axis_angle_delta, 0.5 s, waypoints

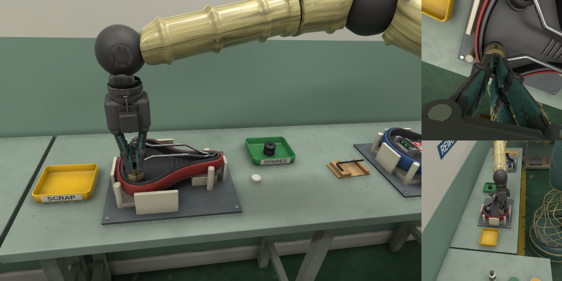R 593 377 123, -7 1 -100, -4 -100 0, 9. Camera 87 383 511, 78 -27 -56, -30 -95 5

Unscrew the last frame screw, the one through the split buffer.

position: 0.7 -1.2 0.0; rotation: 0.00 0.00 1.00 58.0; gripper: 0.0
